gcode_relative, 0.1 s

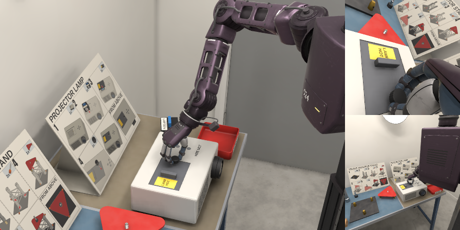R 376 -283 925, 0 0 -100, 95 31 0, 18, tips 14 25 104, 19 56 105, 4 54 105, -8 34 52, -17 33 47. Base. Camera 641 911 1926, -17 -81 -57, -98 19 2

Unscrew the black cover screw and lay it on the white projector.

G91 G1 X-0.1 Y-0.3 Z-0.1 A-0.1 B-0.1 C11.6 S2.8
M100 (thumb) 0.2 -1.6 1.9
M100 (index) 0.4 1.5 1.1
M100 (middle) -0.1 0.7 0.9
M100 (ring) 0.1 -0.1 -1.6
